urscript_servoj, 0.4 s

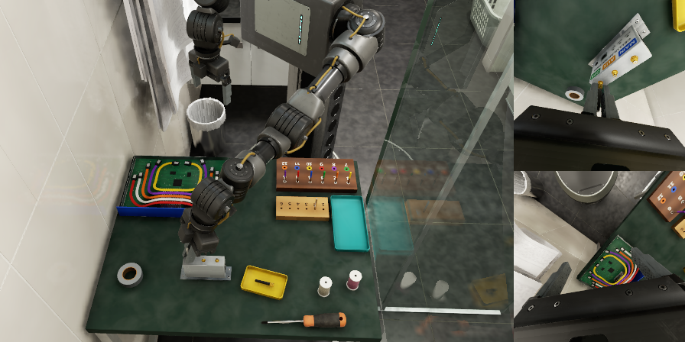R joints 142 -8 -129 101 -34 43 -158, 456 12 236, 0 0 -100, 0 100 0, 110. L joints 71 2 12 31 -3 -82 -26, 821 279 92, 36 -15 -92, 37 93 0, 8. Torso joints 655. Camera 1111 763 1077, -47 -42 -77, -66 75 0
servoj([2.4776, -0.1329, -2.2505, 1.7604, -0.5983, 0.7458, -2.7578]) # right
rq_move(0) # right
servoj([1.2469, 0.0292, 0.2033, 0.5447, -0.0507, -1.4330, -0.4533]) # left
rq_move(236) # left
set_torso([0.655])

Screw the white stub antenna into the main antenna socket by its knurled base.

servoj([1.2066, -0.0011, 0.0404, 0.6353, 0.1729, -1.4420, -0.2110]) # left
rq_move(255) # left
